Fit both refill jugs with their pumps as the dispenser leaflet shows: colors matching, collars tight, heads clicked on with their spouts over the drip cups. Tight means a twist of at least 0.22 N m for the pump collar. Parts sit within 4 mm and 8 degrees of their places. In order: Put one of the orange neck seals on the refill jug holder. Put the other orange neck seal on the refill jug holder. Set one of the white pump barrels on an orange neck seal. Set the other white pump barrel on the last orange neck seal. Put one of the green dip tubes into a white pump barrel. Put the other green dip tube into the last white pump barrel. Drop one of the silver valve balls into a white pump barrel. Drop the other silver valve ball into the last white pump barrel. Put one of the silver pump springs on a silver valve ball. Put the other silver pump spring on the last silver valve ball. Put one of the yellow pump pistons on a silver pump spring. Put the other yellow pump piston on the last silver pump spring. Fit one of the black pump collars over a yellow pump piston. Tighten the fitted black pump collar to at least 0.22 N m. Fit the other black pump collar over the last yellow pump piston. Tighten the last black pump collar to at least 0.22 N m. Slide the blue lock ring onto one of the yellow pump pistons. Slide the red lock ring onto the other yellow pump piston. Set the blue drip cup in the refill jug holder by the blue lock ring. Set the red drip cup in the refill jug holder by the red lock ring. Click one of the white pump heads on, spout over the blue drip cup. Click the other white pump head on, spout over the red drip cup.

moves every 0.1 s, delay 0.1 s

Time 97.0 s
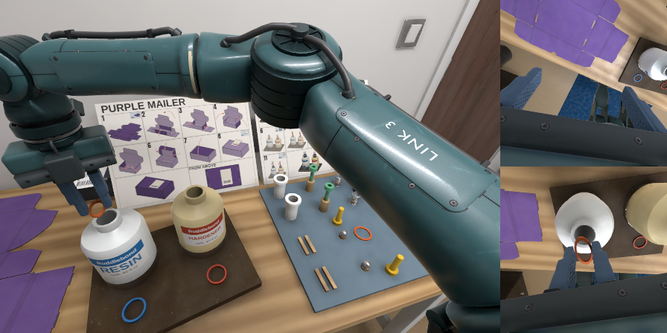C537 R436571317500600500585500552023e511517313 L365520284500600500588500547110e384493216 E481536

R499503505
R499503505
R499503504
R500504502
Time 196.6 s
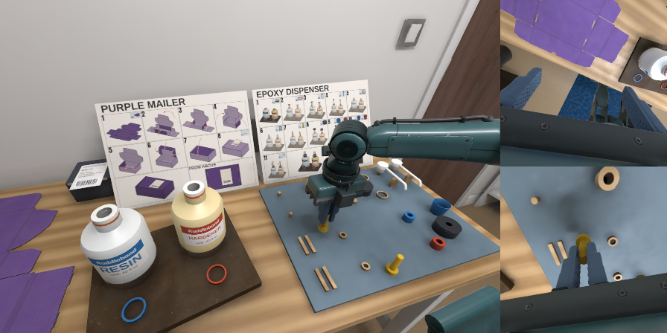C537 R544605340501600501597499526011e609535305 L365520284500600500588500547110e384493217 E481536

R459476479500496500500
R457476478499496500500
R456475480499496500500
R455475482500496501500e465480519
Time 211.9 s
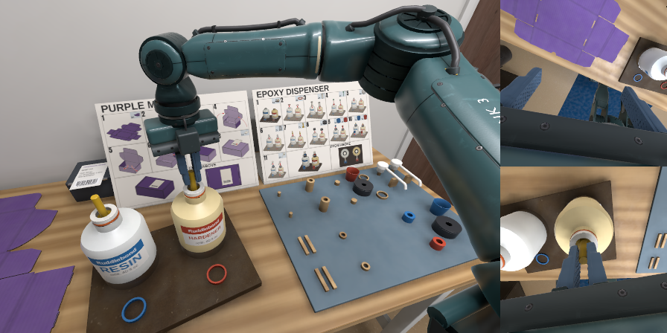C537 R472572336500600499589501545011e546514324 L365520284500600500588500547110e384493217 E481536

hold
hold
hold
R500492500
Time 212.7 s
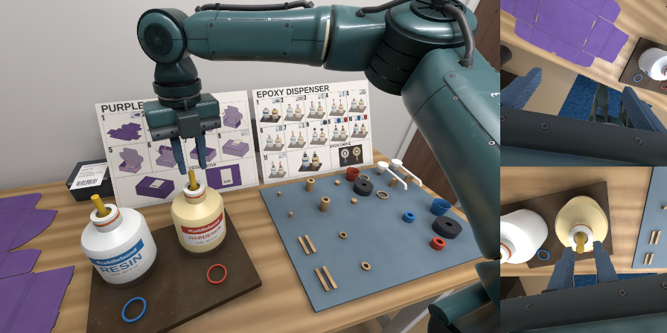C537 R474564337500600499589500545027e547511323 L365520284500600500588500547110e384493217 E481536

R546497518500498500500e539500499
R550507519500498499506e543507499
R550514520500498499500e542511498
R548517520500498500506e540513496
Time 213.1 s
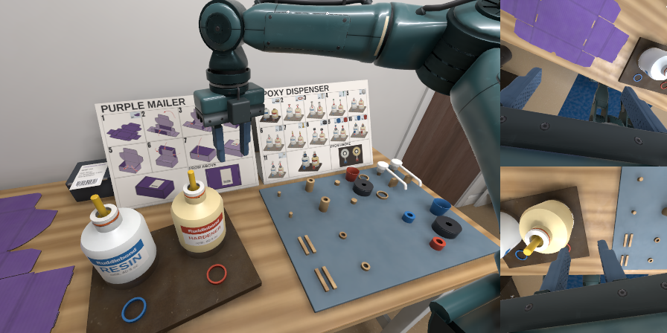C537 R494564345500600500588500547039e563511323 L365520284500600500588500547110e384493217 E481536

R548519519e540515494
R547521518500499500506e536515493
R547522519501498499500
R547522519501498499506
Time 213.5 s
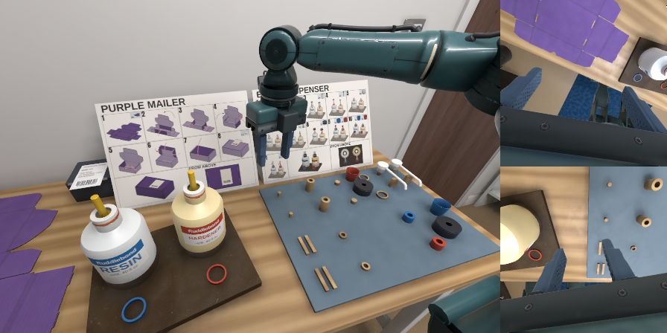C537 R518574354500600500587500550051e584519319 L365520284500600500588500547110e384493217 E481536

R547521519
R547521519500499500507
R547521519500498500500e523511488
R547522519500498500504
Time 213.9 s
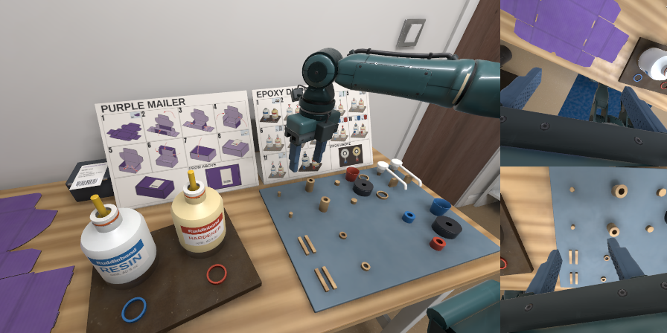C537 R539583362500600500586500552064e596526315 L365520284500600500588500547110e384493216 E481536

R546521519
R547522518501499499500
R547522519501498499500
R546521519
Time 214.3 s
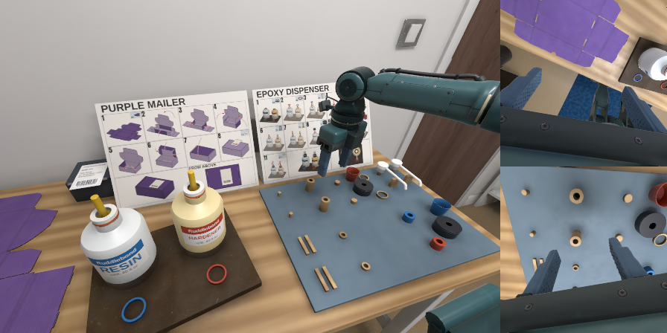C537 R557592369501600500584499553068e602531311 L365520284500600500588500547110e384493216 E481536

R546522519501499500500e507507495
R544522518501499500500
R541521517501499500500
R533519514
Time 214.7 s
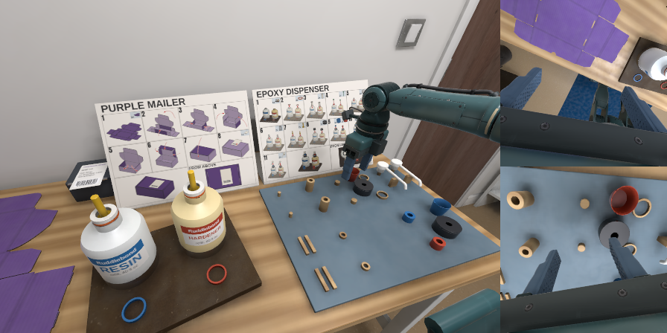C537 R579603378500600501583499555068e605536309 L365520284500600500588500547110e384493217 E481536

R525516510
R516511507
hold
hold
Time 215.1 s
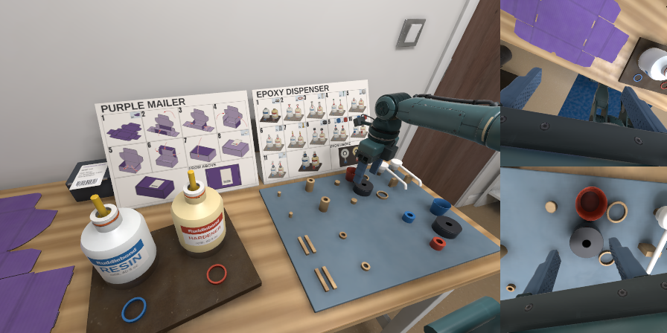C537 R587607381501600501583499555068e605538309 L365520284500600500588500547110e384493217 E481536

hold
R500500500
R501507499
R503517498499500500500
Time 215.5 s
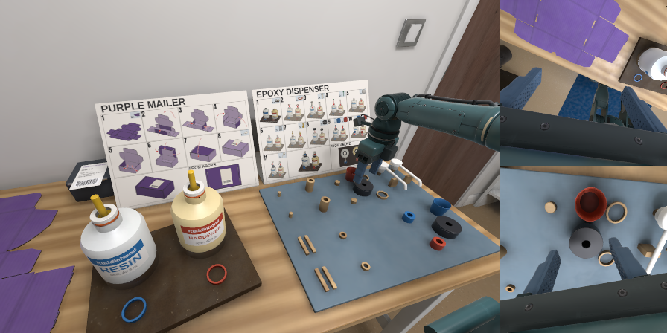C537 R587608381501600501583499555068e605538310 L365520284500600500588500547110e384493217 E481536

R504523499
R502522500
R500515500
R500508500
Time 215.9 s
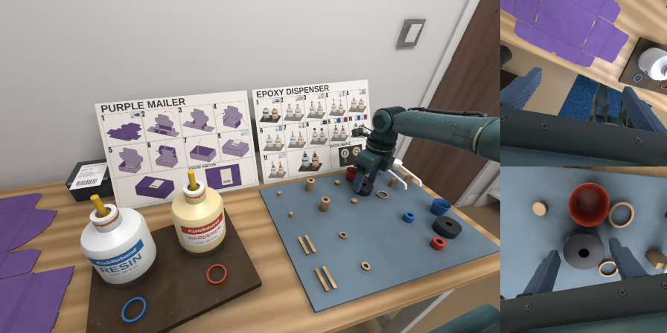C537 R588617381501600500583499556068e604541311 L365520284500600500588500547110e384493216 E481536

hold
R500501500
R500500500500499500481
hold
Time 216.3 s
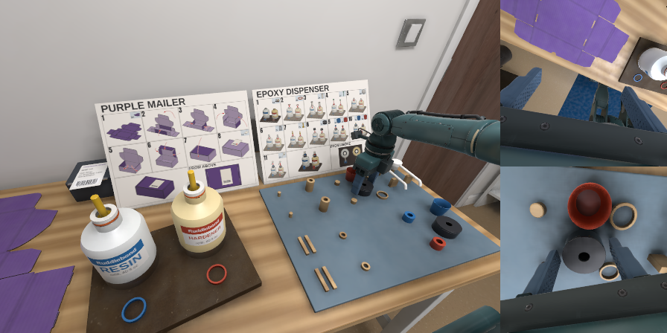C537 R588618381501600500583499556068e604542311 L365520284500600500588500547110e384493217 E481536

hold
hold
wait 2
R500500500500501500494
hold
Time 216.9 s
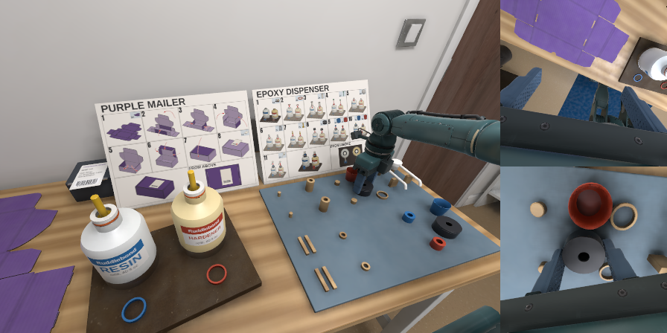C537 R588618381501600500583499556053e604542311 L365520284500600500588500547110e384493217 E481536

hold
hold
hold
R500487500e501492498
R499472499500499500500e504486495
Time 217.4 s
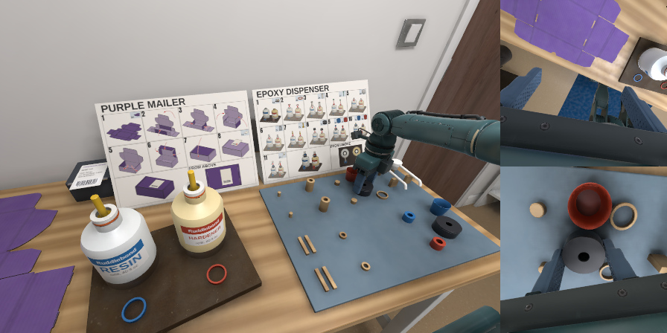C537 R588618381501600500583499556053e604542311 L365520284500600500588500547110e384493216 E481536

R490462495500496500500
R479462490499492500500
R467466487500488500500
R459473483500487500500
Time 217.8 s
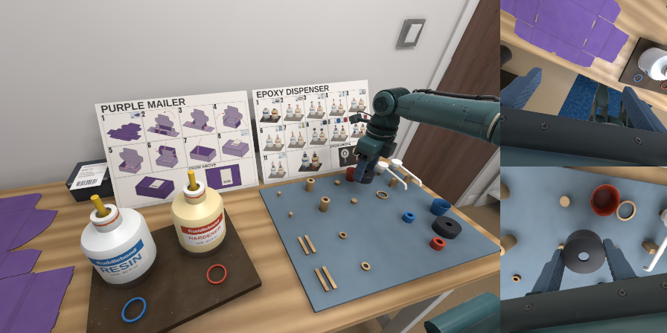C537 R579600377501600501576499565053e606535308 L365520284500600500588500547110e384493216 E481536

R455476481499486500500
R453478481499486500500e493490505
R453479481500486500500e491488506
R454479480500486500500e489489508
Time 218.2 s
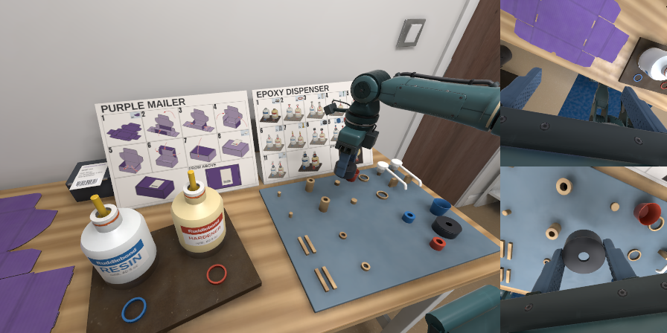C537 R561591370501600501563499577053e605532309 L365520284500600500588500547110e384493216 E481536

R454479480499486500500e486490510
R453480481499486500500e483488511
R453480481499486500500e480487512
R453478481500486500500e478486512
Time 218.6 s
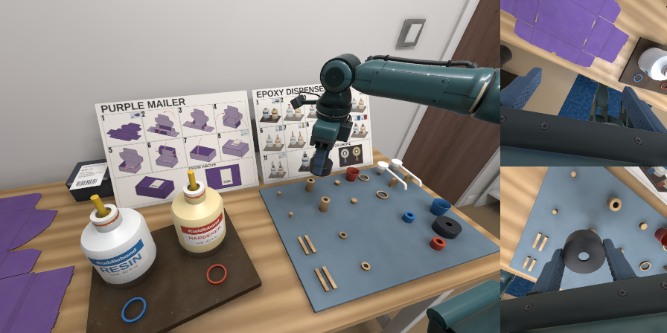C537 R541582362501600500545499589053e599527313 L365520284500600500588500547110e384493216 E481536

R454479481500485501500e476487512
R453479481500485501500e473487512
R454479481499486500500e469486512
R454479480499486500500e467486511
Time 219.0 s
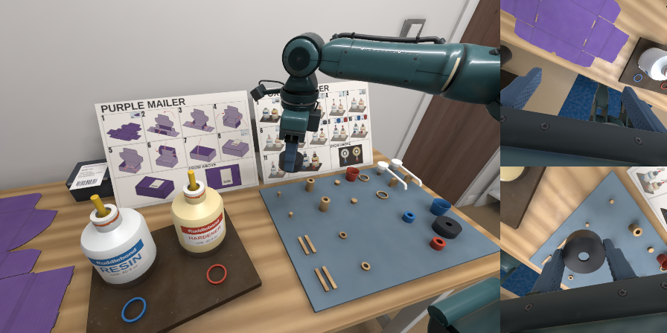C537 R518572352501600500522500598053e585520319 L365520284500600500588500547110e384493217 E481536

R453480481500486501500e466486509
R453480481500486501500e464485507
R453481481500486500500
R452484480500486500500
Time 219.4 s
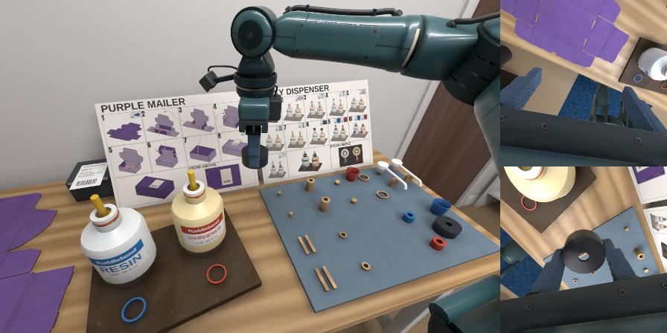C537 R500564345500600500503500600053e573515322 L365519284500600500588500547110e384493217 E481536

R451487480500486500500
R451490480500486501500e456491500
R451494480500486501500
R450496480500486500500
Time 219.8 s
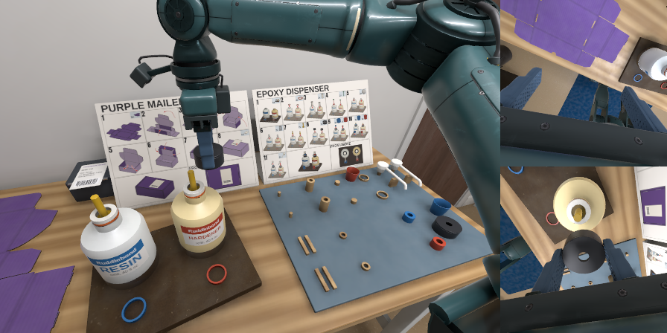C537 R478558336500600500482500598053e554511323 L365520284500600500588500547110e384493217 E481536

R449499479500486500500
R449500479500486501500e452500490
R450500480500486501500e452501486
R451502480500487501500e452504483
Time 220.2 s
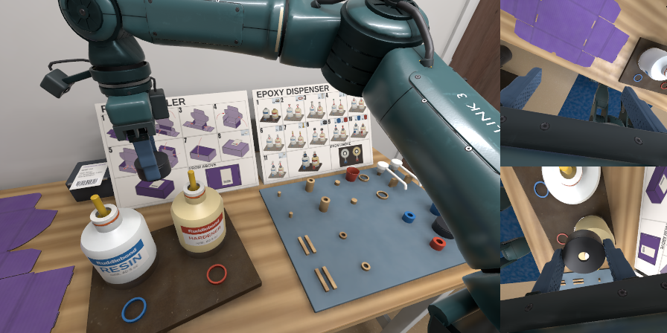C537 R456558327500600500461500592053e533511320 L365520284500600500588500547110e384493216 E481536

R455506482500492501500e456506482
R461509485
R474515490
R487519495
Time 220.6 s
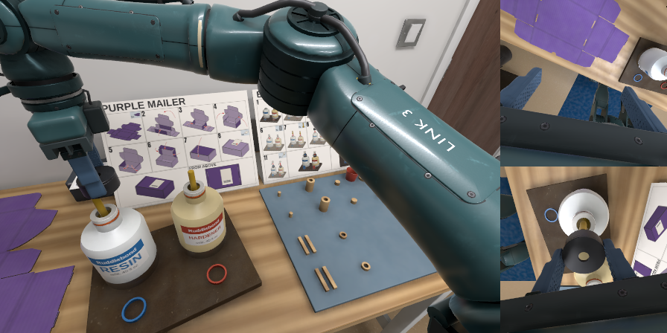C537 R438561319500600499452501588053e513513313 L365519284500600500588500547110e384493217 E481536

R496513499
R499505500
hold
hold
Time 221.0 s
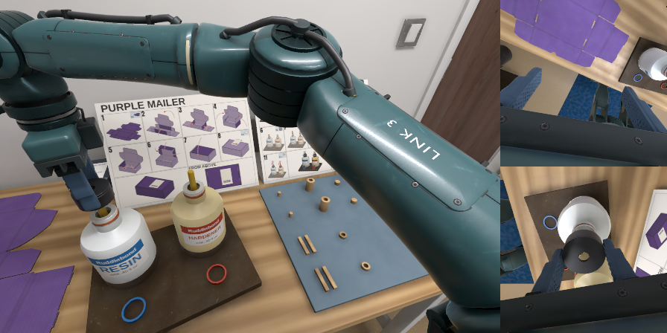C537 R436565319500600500453500588053e510516312 L365519284500600500588500547110e384493217 E481536

hold
R500502500500500499500
R499504501
R499505501
R499505500
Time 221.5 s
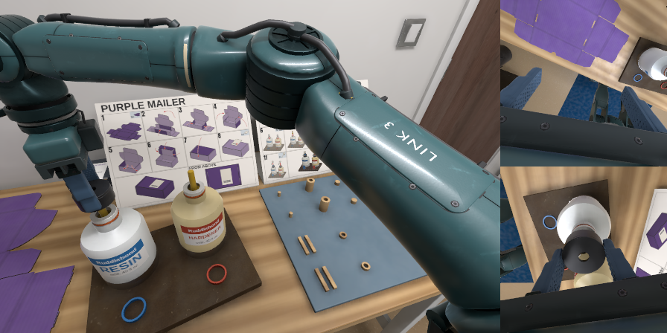C537 R435567319501600500453501588053e509517312 L365519284500600500588500547110e384493217 E481536

R500505499
R500504499
R500503500
R500503501
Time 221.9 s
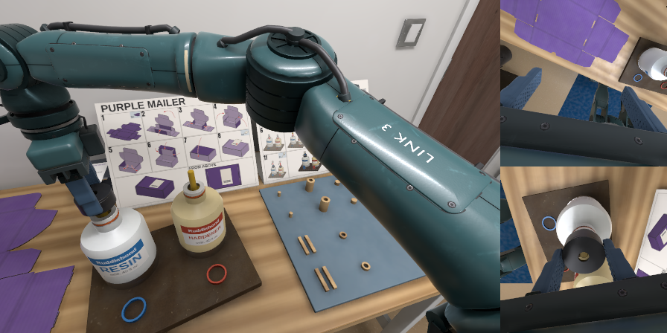C537 R435568319501600500453501588053e509518312 L365519284500600500588500547110e384493217 E481536

R500503501
R500503500
R500504500
R500505500
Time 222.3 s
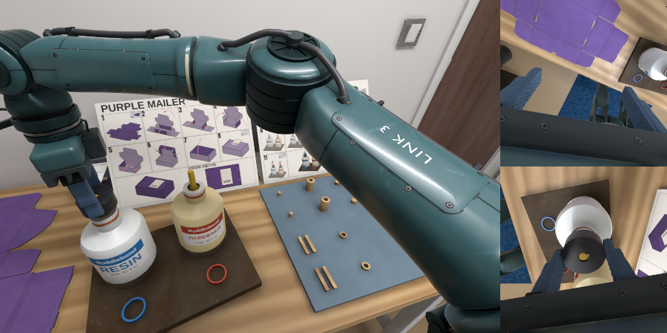C537 R435570319501600500453501588053e509518312 L365519284500600500588500547110e384493217 E481536

R500505500
R500505500
R500506500
R500506500
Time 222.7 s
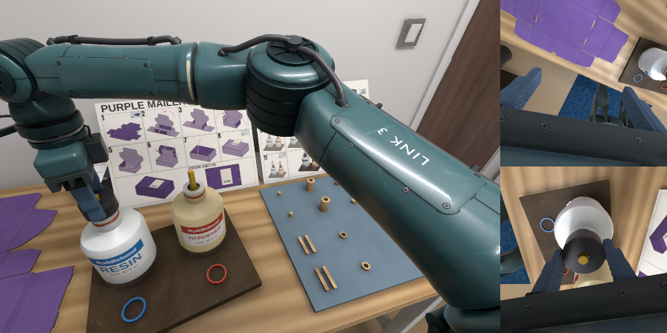C537 R435572319501600500453500588053e510519313 L365519284500600500588500547110e384493217 E481536

R500504500
R500503500
R500503500
R500503500
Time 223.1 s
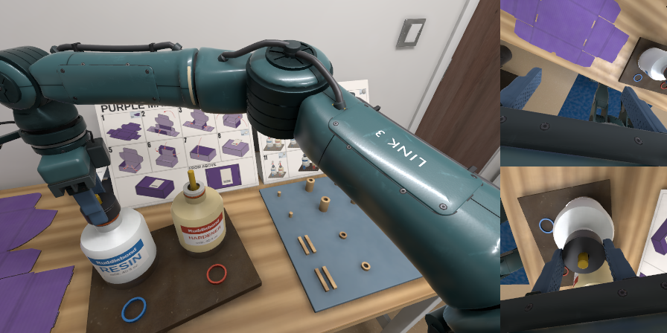C537 R435574319501600500453501588053e510521313 L365519284500600500588500547110e384493217 E481536

R500503500
R500503500
R500504500
R500505500e500499500
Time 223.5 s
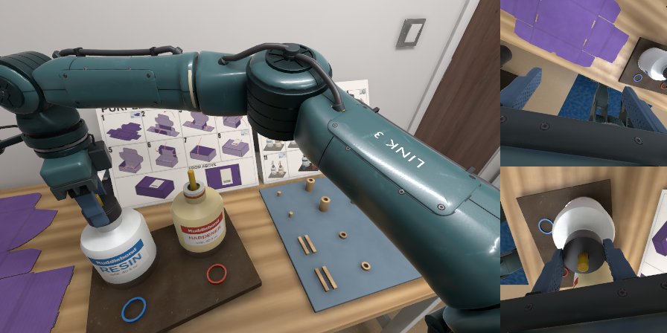C537 R435576319501600500453501588053e510521314 L365519284500600500588500547110e384493217 E481536

hold
R500500500
hold
hold
hold
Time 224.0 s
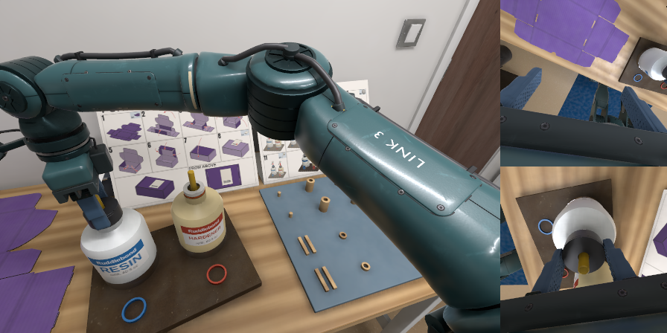C537 R435577319501600500453501588053e510521313 L365520284500600500588500547110e384493217 E481536

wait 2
R500500501500521500500
R500500501501542500500
R500500501501550499500
R500500501501550499500e499495497
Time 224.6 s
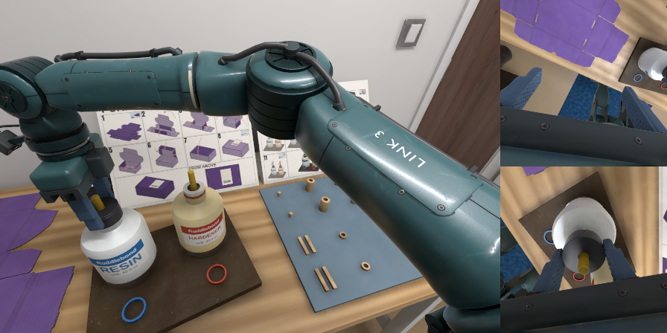C537 R435577319501600500491501600053e510521313 L365520284500600500588500547110e384493217 E481536

R500500501501549500500
R500500500501549500500e500492497
R500500500501550499500
R500500500501550499500
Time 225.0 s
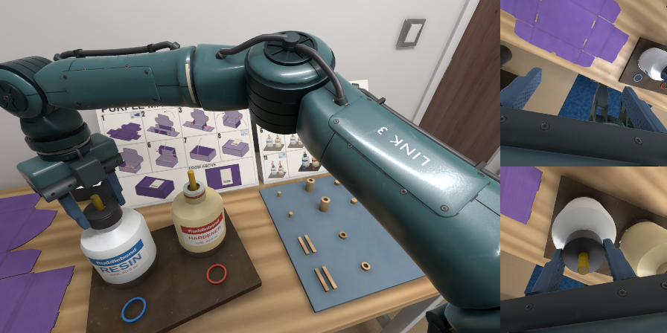C537 R435577319500600499561500579053e510518312 L365519284500600500588500547110e384493217 E481536

R500500500501550499500e499493496
R500500500501550499500
R500500500501549499500e498492495
R500500500500549499500
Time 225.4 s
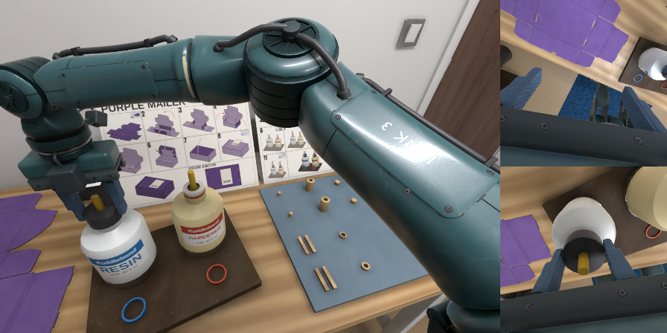C537 R435577319500600500599500516053e510516311 L365519284500600500588500547110e384493217 E481536

R499500500500550499500
R499500500500550499500e496492493
R499500500500550499500
R499500500500550499500
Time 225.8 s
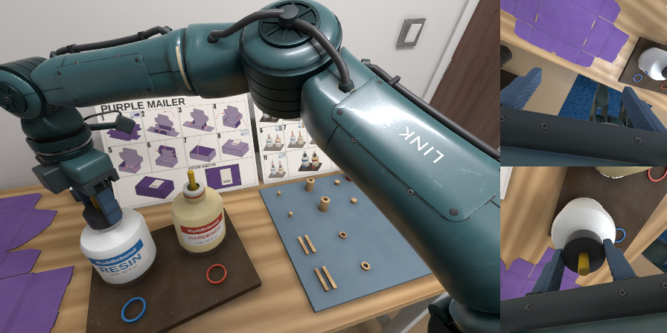C537 R435577319500600500583500445053e509512310 L365519284500600500588500547110e384493217 E481536

R499500500500550499500e497493494
R499501500500546500510
R498500500500529500500
hold
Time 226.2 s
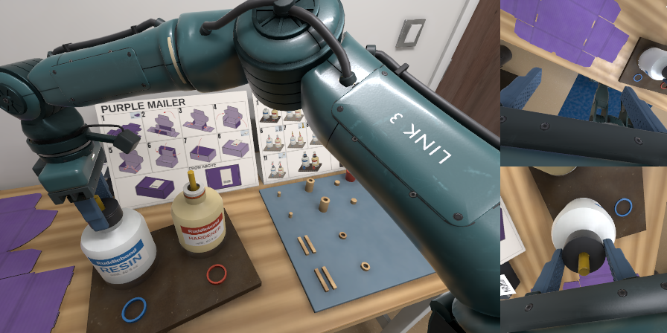C537 R435577319500600500529500404058e508510307 L365520284500600500588500547110e384493217 E481536

hold
R501500500500500500500
hold
hold
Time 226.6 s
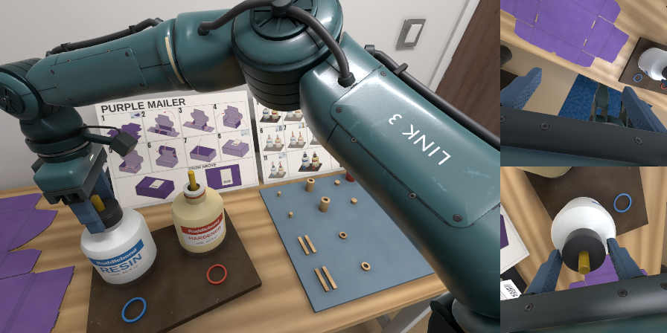C537 R435577319500600500525500403063e508509307 L365520284500600500588500547110e384493217 E481536

hold
R500500500500478500500e500502501
R500500500500455500500
R500500500500447500500
R500500500499447500500e502508505
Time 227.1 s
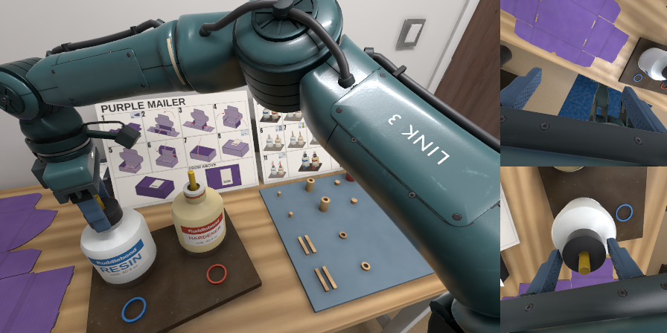C537 R435577319500600500555500417063e508511308 L365520284500600500588500547110e384493217 E481536

R500500500499446500500
R500500500500446501500
R500500500500447501500e502505504
R500500500500447500500
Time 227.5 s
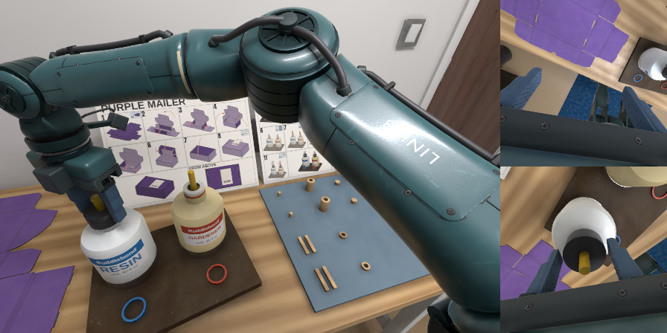C537 R435577319500600500598500482063e509515311 L365519284500600500588500547110e384493217 E481536

R500500500500446500500
R500501500499446500500e500507503
R500500500500447500500
R500500500500447500500
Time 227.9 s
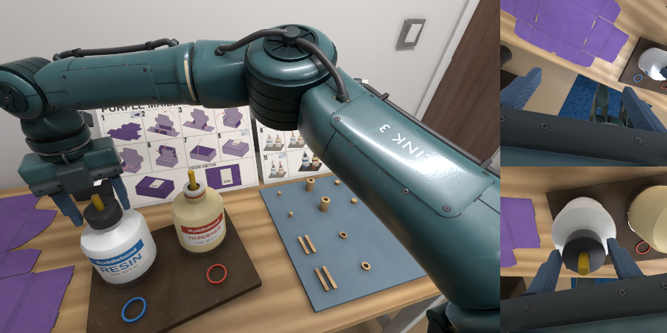C537 R435577319500600499581500559063e510517312 L365519284500600500588500547110e384493217 E481536

R500500500500446500500e501506503
R500500501500446501500
R500500500500447500500
R500501500500447500500e499505501
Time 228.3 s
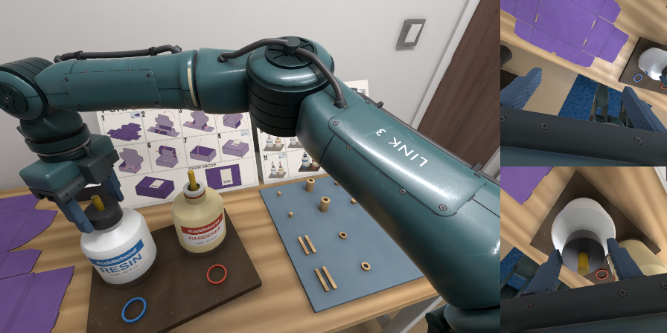C537 R435577319500600500503500600063e510521314 L365520284500600500588500547110e384493217 E481536

R499500499499446500500
R500500500500446500500
R500500500500447501500e501504502
R500500500500447501500
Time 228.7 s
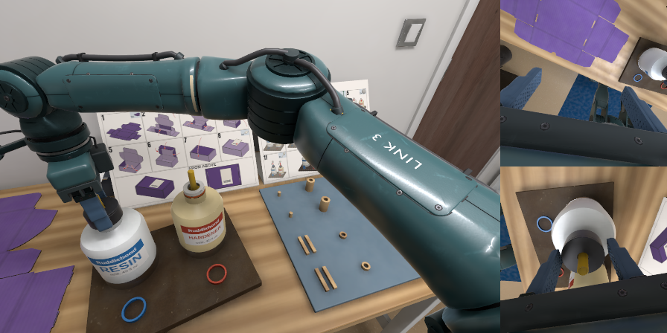C537 R435577319500600500437500578063e510523314 L365519284500600500588500547110e384493217 E481536

R500500500500446500500
R500500500500446500500e499504501
R500500500500447500500
R500500500500447500500e500501500
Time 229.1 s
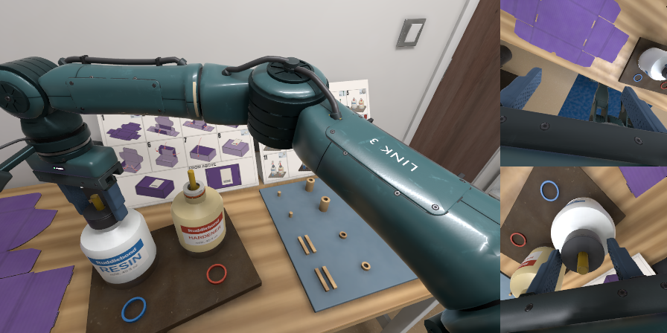C537 R435577319500600500400500509063e510525315 L365519284500600500588500547110e384493217 E481536

R500500500500446501500
R500500500500446501500
R500500500500447500500e498503500
R500500500500450500500
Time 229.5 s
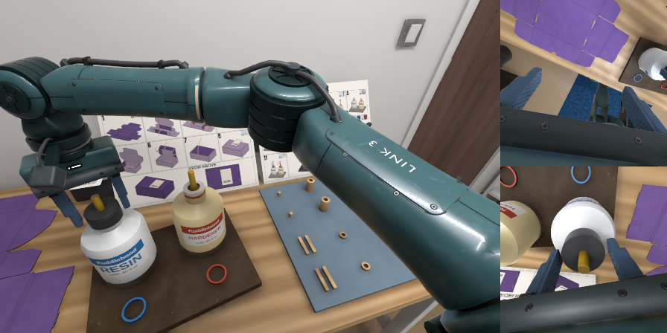C537 R435577319500600500432500427063e510527315 L365520284500600500588500547110e384493217 E481536

R500500500500469500500
R500500500500489500500
hold
R500500500500500500486
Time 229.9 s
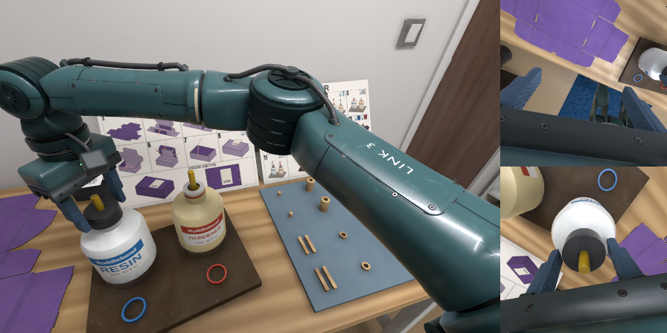C537 R435577319500600500464500407063e510527315 L365519284500600500588500547110e384493217 E481536

hold
hold
hold
hold
R500500500500500500493
R500500500500500500504
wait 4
R500500500500523500500
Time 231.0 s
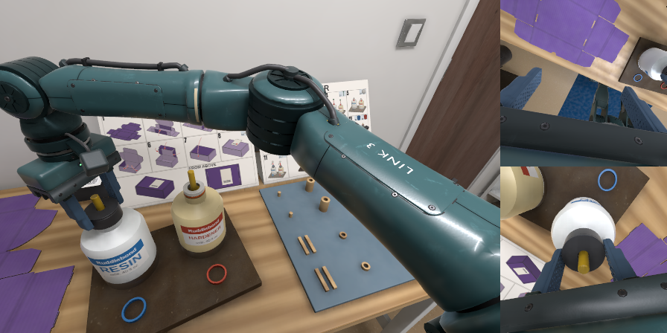C537 R435577319500600500464500407053e510527315 L365519284500600500588500547110e384493217 E481536

R500500500500545500500e502497500
R500500500500553500500
R500500500500553500500e500495499
R500500500500553500500
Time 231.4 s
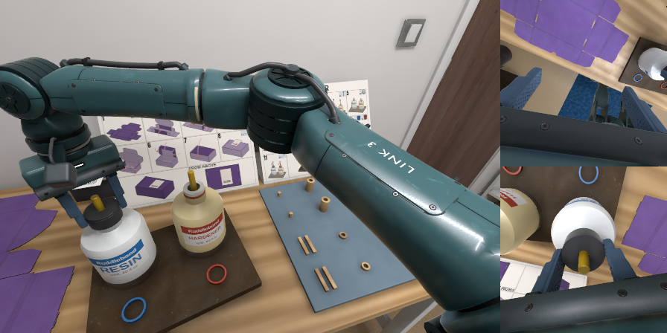C537 R435577319500600500422500438053e510527315 L365520284500600500588500547110e384493217 E481536

R500500500500553500500e500494499
R499501500500554500500
R499501500500554499500
R499501500500553499500e499494497
